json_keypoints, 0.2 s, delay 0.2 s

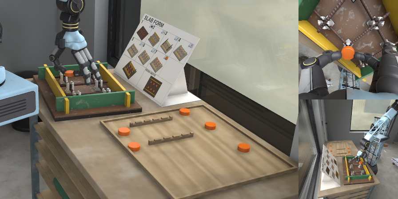R 645 340 897, 0 0 -100, 35 -94 -1, 32, tips 0 -30 158, 30 108 170, 0 25 159, -30 94 176. Camera -492 -1059 1556, 70 60 -39, 67 -74 6
{"arm": {"points": [646.0, 339.9, 1016.6, 636.4, 364.7, 896.8, 654.4, 316.1, 896.5], "thumb": [0.0, -29.7, 157.7], "index": [30.3, 108.1, 170.2], "middle": [0.0, 25.5, 159.3], "ring": [-30.3, 94.4, 175.9]}}

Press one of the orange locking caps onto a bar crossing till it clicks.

{"arm": {"points": [645.8, 339.9, 1009.0, 639.4, 358.8, 889.2, 652.2, 324.0, 888.8], "thumb": [0.0, -7.2, 146.2], "index": [30.3, 108.2, 170.4], "middle": [0.0, -7.6, 139.5], "ring": [-30.3, 94.5, 175.8]}}
